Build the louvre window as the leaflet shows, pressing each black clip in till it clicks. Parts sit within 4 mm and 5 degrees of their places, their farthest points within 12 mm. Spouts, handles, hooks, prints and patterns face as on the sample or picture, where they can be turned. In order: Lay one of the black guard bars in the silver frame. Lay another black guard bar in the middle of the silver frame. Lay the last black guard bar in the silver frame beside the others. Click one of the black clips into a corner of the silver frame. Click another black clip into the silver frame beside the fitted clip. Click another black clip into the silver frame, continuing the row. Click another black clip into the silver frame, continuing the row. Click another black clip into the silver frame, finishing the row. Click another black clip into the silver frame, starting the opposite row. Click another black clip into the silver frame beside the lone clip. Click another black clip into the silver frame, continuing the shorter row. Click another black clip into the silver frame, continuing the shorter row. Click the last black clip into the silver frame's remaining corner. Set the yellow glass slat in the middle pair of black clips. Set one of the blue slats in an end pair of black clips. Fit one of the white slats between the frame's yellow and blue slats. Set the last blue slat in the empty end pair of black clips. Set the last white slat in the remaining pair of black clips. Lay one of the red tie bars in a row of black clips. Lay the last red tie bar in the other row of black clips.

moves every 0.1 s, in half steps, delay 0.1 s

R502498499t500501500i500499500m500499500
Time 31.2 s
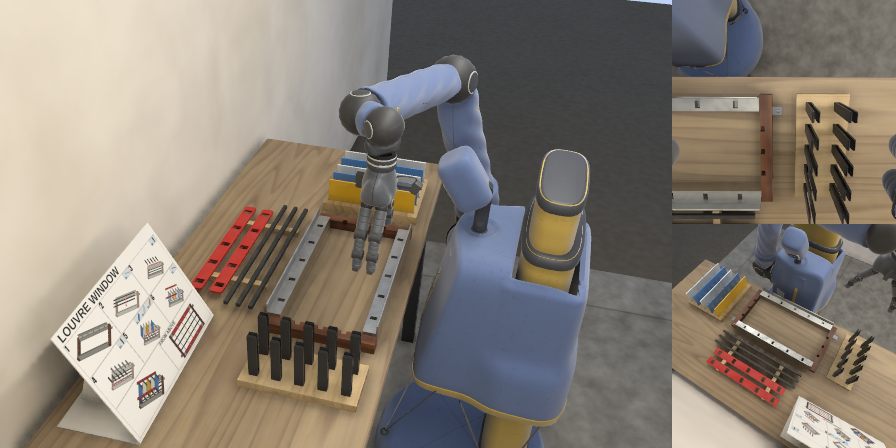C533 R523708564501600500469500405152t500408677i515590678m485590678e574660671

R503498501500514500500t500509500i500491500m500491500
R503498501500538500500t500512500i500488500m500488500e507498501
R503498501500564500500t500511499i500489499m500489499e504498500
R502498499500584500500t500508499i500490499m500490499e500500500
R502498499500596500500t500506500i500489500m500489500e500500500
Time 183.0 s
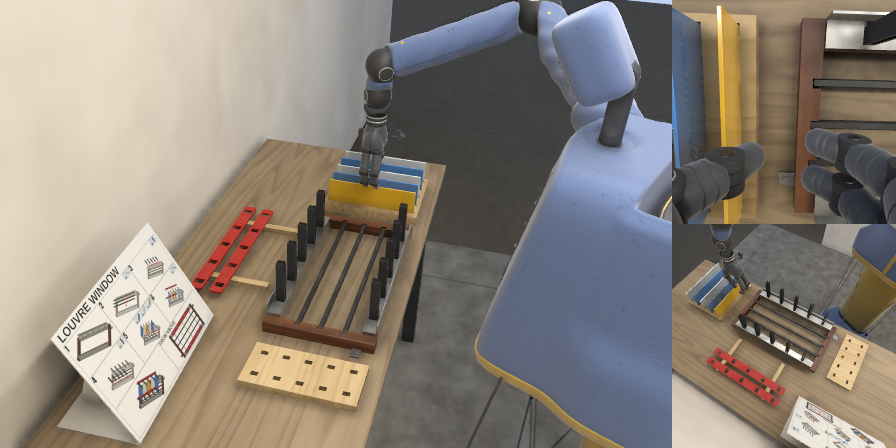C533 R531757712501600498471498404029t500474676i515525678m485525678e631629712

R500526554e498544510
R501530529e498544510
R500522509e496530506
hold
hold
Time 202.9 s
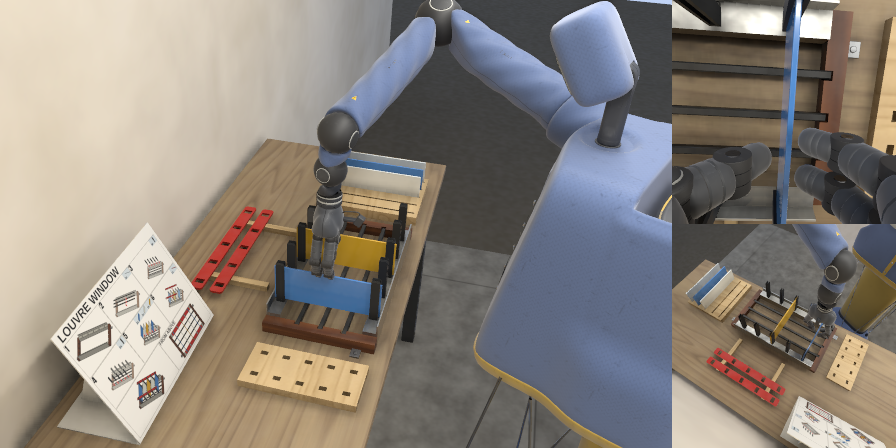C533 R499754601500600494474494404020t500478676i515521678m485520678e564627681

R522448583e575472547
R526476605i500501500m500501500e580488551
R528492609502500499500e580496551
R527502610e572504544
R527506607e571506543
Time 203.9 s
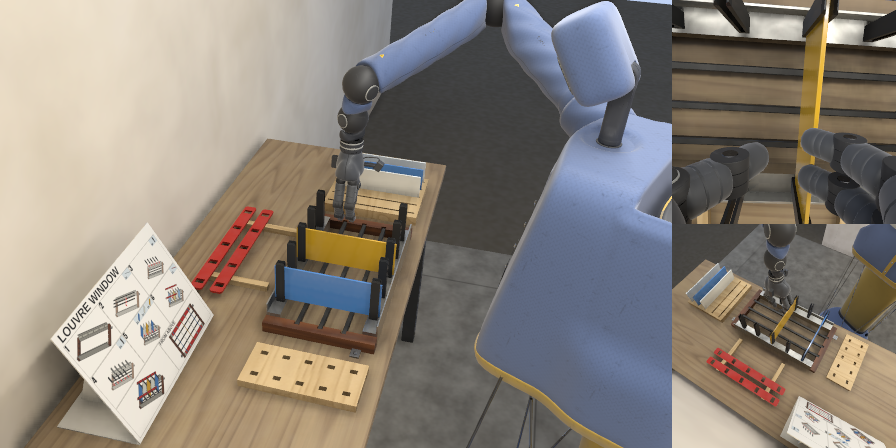C533 R512748651500600495474495404023t500477676i515522678m485522678e602620701

R527510607e559512524
R527510607e552508519
R526508608504500500500e549510518
R528510609e547514517
R530512608e544516516
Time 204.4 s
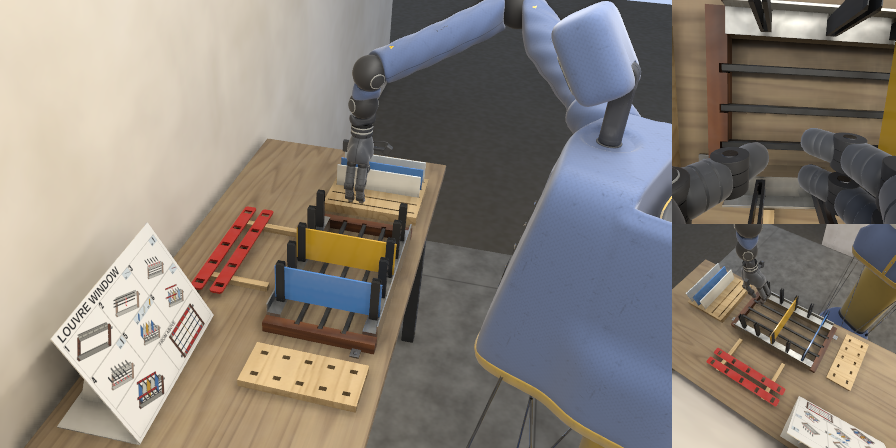C533 R520751683500600496474496404023t500477676i515522678m485522678e618623707

R530510608e538512512
R527510607e532514511
R527508607504500500500
R528508609
R527508607
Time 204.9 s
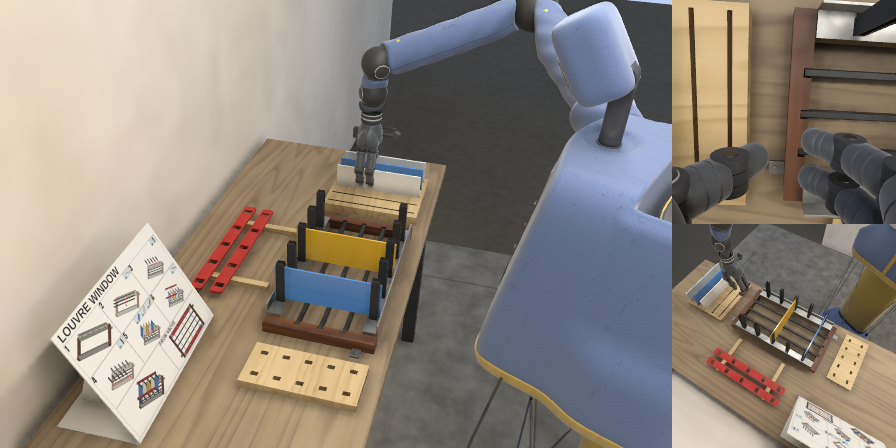C533 R527755709500600497474497404023t500477676i515522678m485522678e628626711

R527512607e518538513
R528512605504500498500e513542513
R528514600e505532509
R524514591504500500500e500520504
R521516581
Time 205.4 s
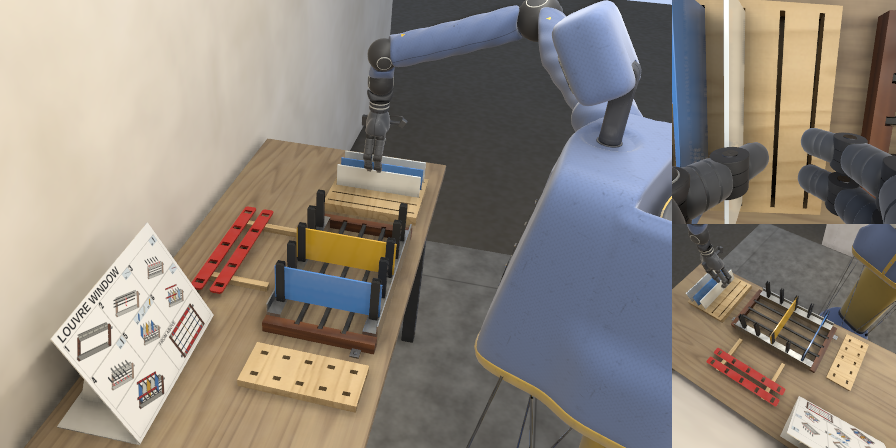C533 R535758738501600498474498403023t500477676i515522678m485522678e633633713

R516522557
R509528531
R503520510
R500504500
hold
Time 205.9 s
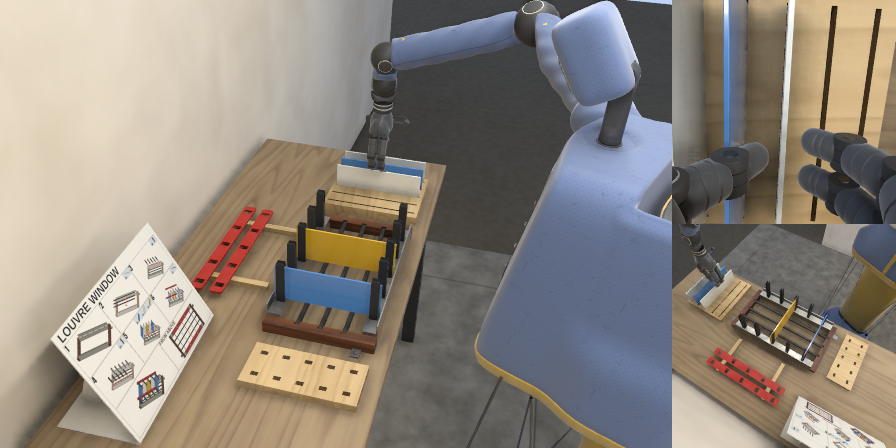C533 R538765752501600499474499403023t500477676i515522678m485522678e633637714

hold
hold
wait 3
R501494497
hold
hold
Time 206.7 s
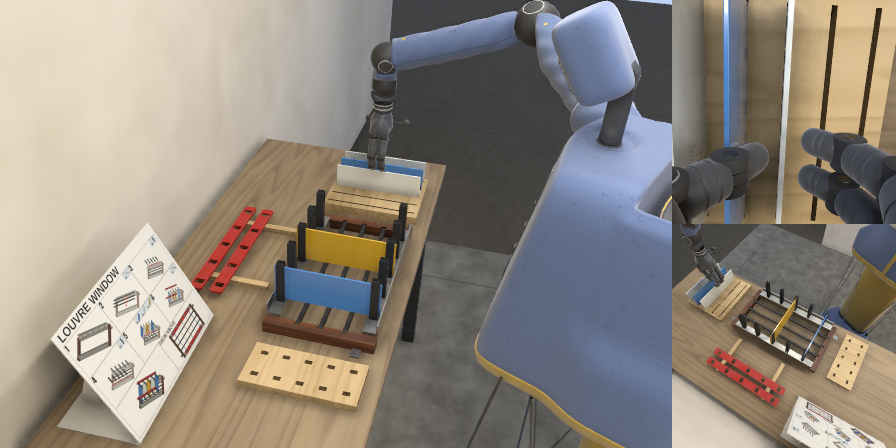C533 R538765752500600499474499403023t500477676i515522678m485522678e633637714

hold
R501510497t500504500i500496500m500495500e493524504
R501524497e495542507
R504538498i500496500m500495500e490546507
R501538497t500504500i500496500m500495500
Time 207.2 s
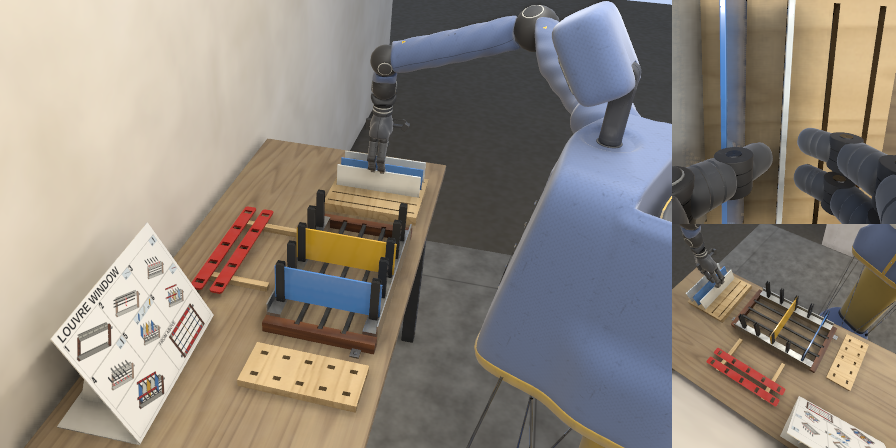C533 R538768752501600499474499404016t500480676i515519678m485518678e633641715

R500534496i500496500m500495500
R498524496t500504500i500496500m500495500
R500514496t500504501i500496500m500495500
R501506497i500496500m500495500
Rt500504500i500496500m500495500
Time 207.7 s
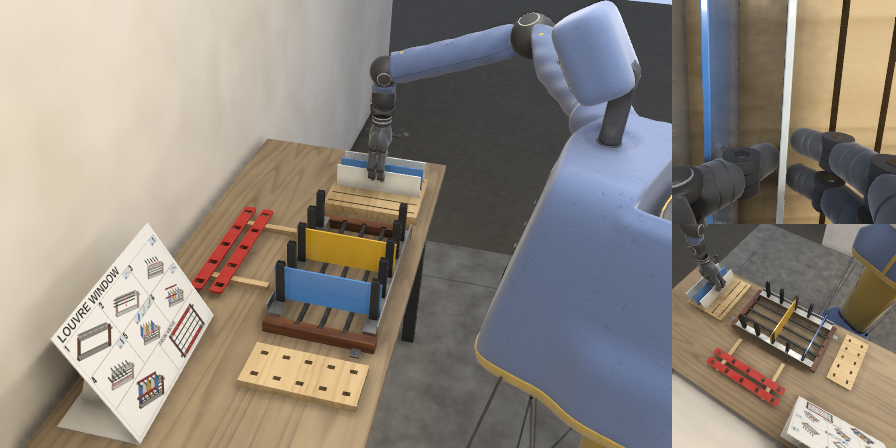C533 R538776752501600499474499403005t500485677i515513678m485512678e632646715

Rt500500499i500496501m500500499
Ri500496500m500500499
Rt500506498i500497499m500494498
Rt500519492i500488494m500485494
Rt500530484i500480489m500477489
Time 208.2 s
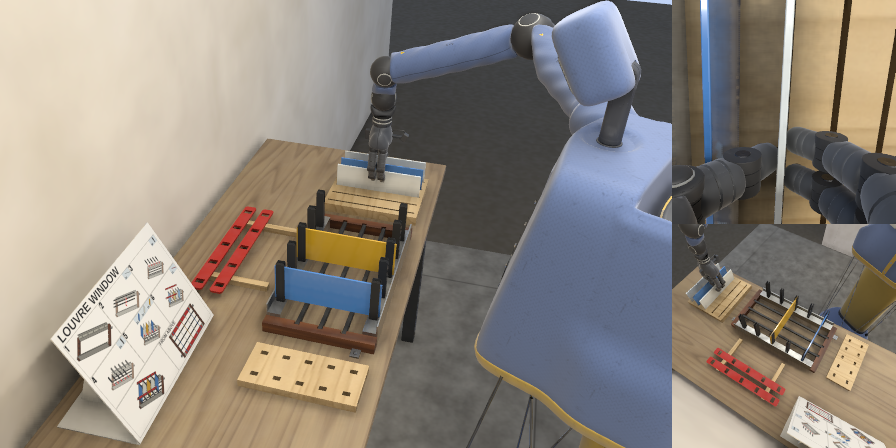C533 R539776752500600499474499403001t500486676i515510678m485510678e632646716

R501494497t500532482i500477487m500474487
R501474497
R500448496
R499414494
R499392489i500477488e505454493
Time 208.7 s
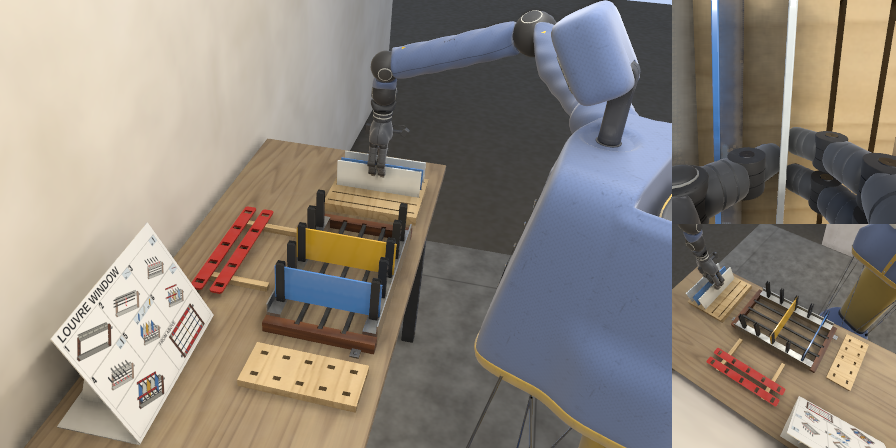C533 R539770752500600499474499403000t500488676i515509677m485509678e634644715

R495384478e502446490
R490388462e502452490
R487400444e500458491
R484412428e497462490
R479430410e490464489
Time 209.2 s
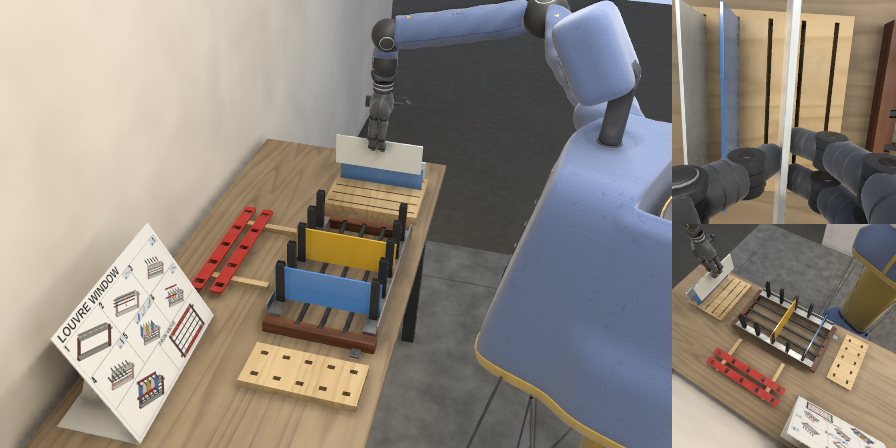C533 R537746745500600500474500403000t500489676i515509678m485509678e638631713

R475446398e483454484
R474462392497500499500e478456484
R473474388e477474489
R472484387e474490493
R472488387t500529483m500473486e472494494
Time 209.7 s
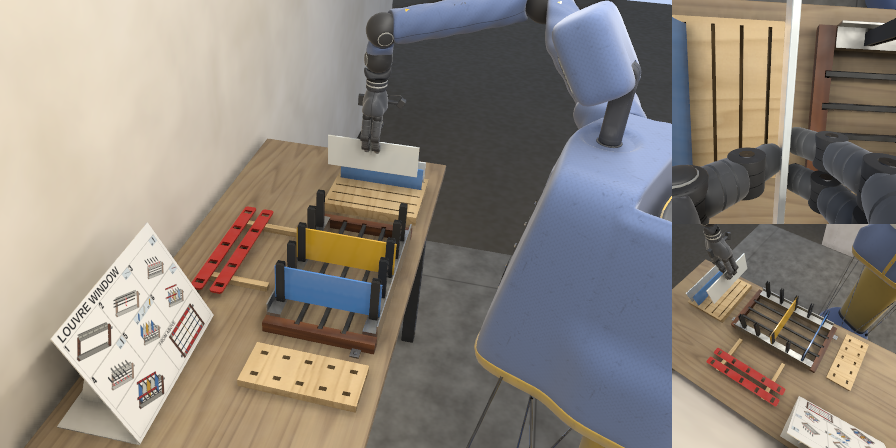C533 R529734717500600499474499403000t500489676i515509678m485509678e635620710

R474488387e468496494
R472486387e465496493
R472488387496500502500e461496490
R472488387e457476481
R474488387e451460473
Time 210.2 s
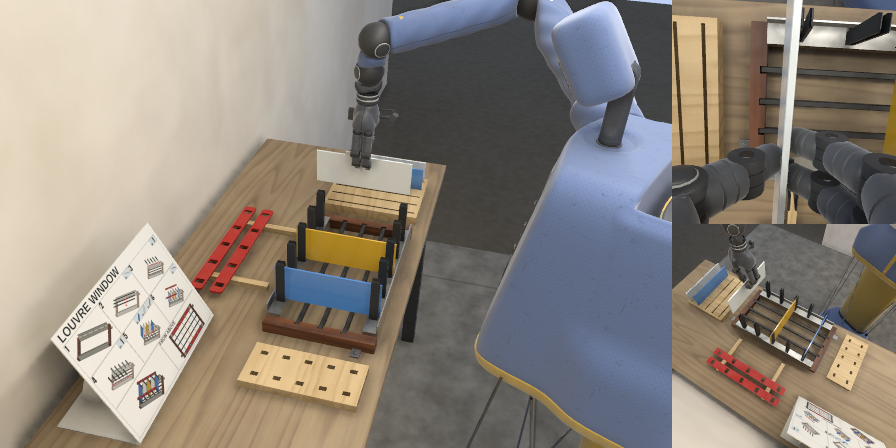C533 R523732691500600499474499404000t500488676i515509678m485509678e627618707

R473488386e446468473
R473488386497500499500e447486480
R474488387e445494481
R473488390e443494480
R473488388e442496478
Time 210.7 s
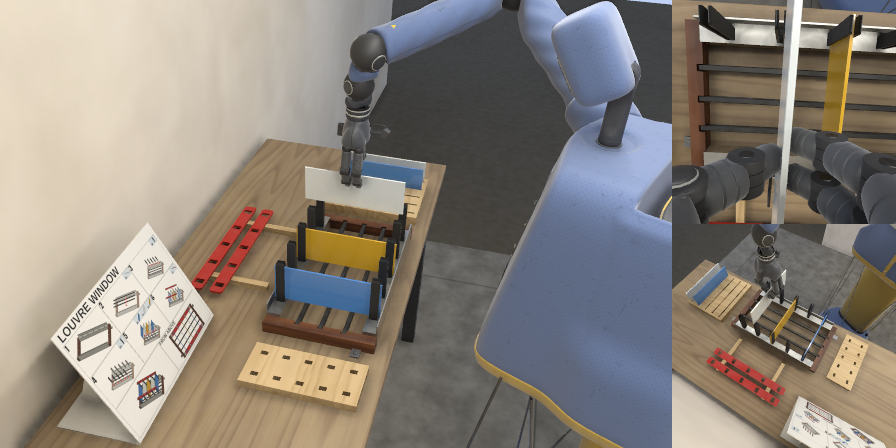C533 R515730663500600498474498404000t500488676i515509678m485509678e612610701

R474488387498500501500e440496474
R474492387e438496471
R475492398e444496474
R480496412497498499500e447502475
R482498424e452504477
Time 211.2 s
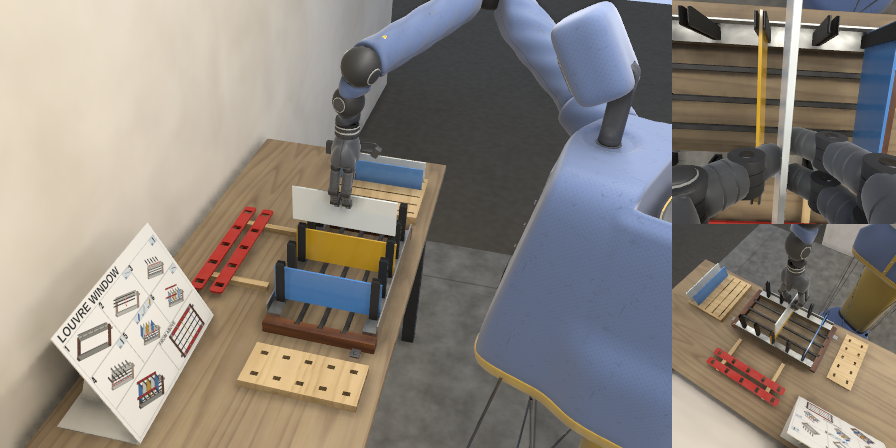C533 R508728633500600498474498404000t500488676i515509678m485509678e595607693

R484504434498500501500e459508481
R491518455e470516490
R497526477e482522500
R501520493e494518505
hold
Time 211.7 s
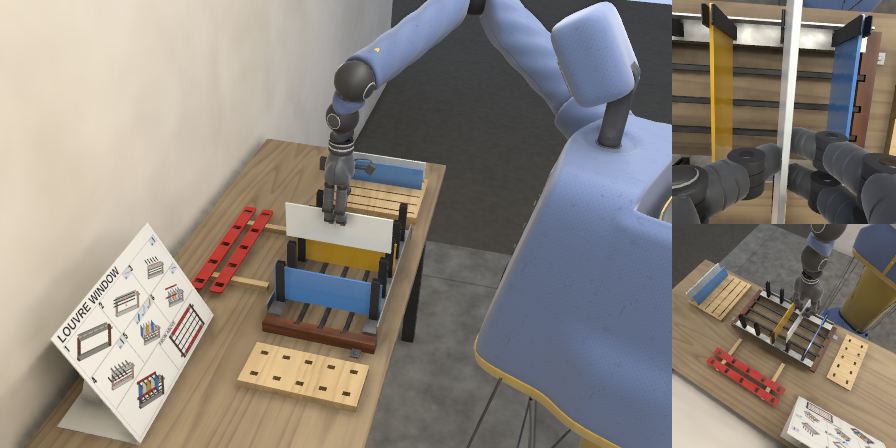C533 R505733621500600497474497403000t500488676i515509678m485509678e585609688

hold
hold
R500504496498498501500
R502514495497498504500
R503518496
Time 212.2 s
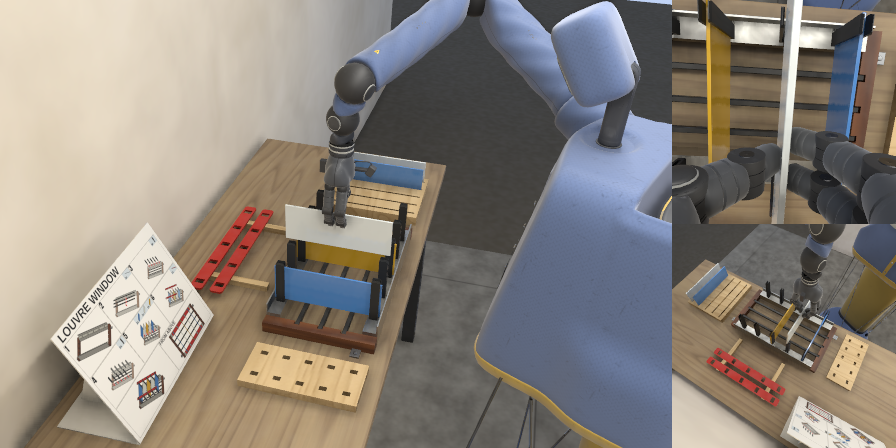C533 R505734621499600496475496403000t500488676i515509678m485509678e585610689

R504516498
R501518497
R500526496
R500544496t500529484m500473485e487530505
R501558497e483540506
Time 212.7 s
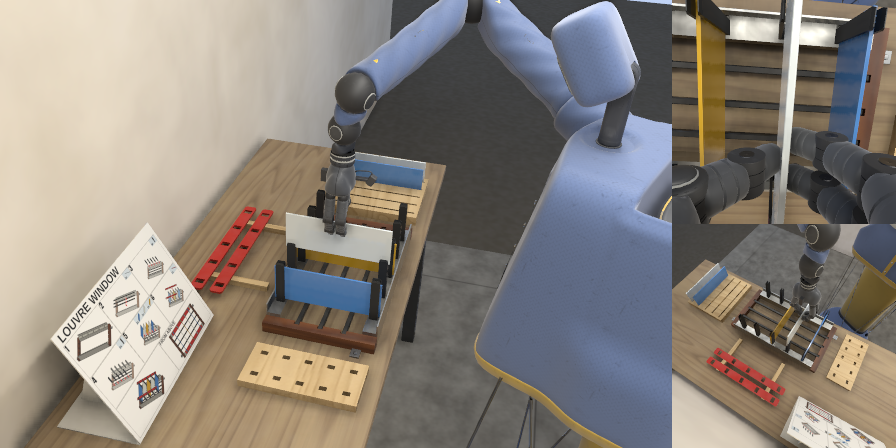C533 R505741621498600495475495403000t500488676i515509678m485509678e584615690

R499564498e480546505
R501564497e484546508
R501558497e485544505
R501548497e489538505
R501538497e490532503
